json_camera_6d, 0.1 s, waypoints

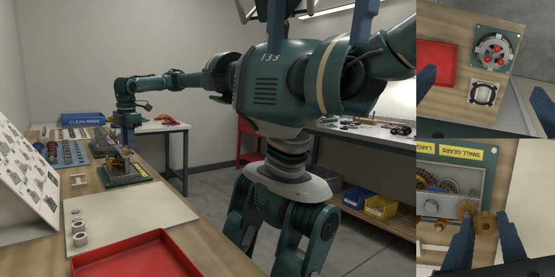R -293 22 896, -3 97 23, 79 16 -60, 27. L 128 -122 305, -3 97 23, 51 21 -83, 110. Base. Camera 379, 3 -97 -23
{"right": {"position": [-0.293, 0.022, 0.896], "rotation": [0.617, -0.160, 0.770, 0.786, 0.162, -0.596], "gripper": 0.027}, "left": {"position": [0.128, -0.122, 0.305], "rotation": [0.859, -0.089, 0.505, 0.512, 0.211, -0.833], "gripper": 0.110}, "base": [0.000, 0.000, 0.000]}

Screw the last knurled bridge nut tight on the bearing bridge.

{"right": {"position": [-0.344, -0.010, 0.975], "rotation": [0.392, -0.193, 0.900, 0.920, 0.112, -0.376], "gripper": 0.000}, "left": {"position": [0.128, -0.122, 0.305], "rotation": [0.859, -0.089, 0.505, 0.512, 0.210, -0.833], "gripper": 0.110}, "base": [0.000, 0.000, 0.000]}
